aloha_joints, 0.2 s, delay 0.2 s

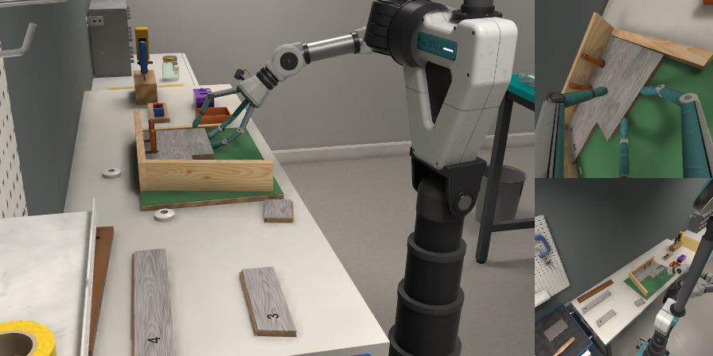R joints 103 137 -116 118 -98 31 -11, 328 -588 43, 74 -13 -66, -65 12 -75, 69, tips 0 -40 200, 36 21 199, -35 21 199. Torso joints 416. Base. Camera 783 961 614, -35 -85 -40, -93 37 1
[1.789, 2.393, -2.021, 2.059, -1.715, 0.534, -0.187, 0.39, 0.000, -0.040, 0.200, 0.036, 0.021, 0.199, -0.035, 0.021, 0.199, 0.416, 0.000, 0.000, 0.000]

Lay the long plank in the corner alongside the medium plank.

[1.778, 2.394, -2.034, 2.054, -1.702, 0.487, -0.207, 0.41, 0.000, -0.043, 0.199, 0.037, 0.021, 0.199, -0.037, 0.021, 0.199, 0.416, 0.000, 0.000, 0.000]
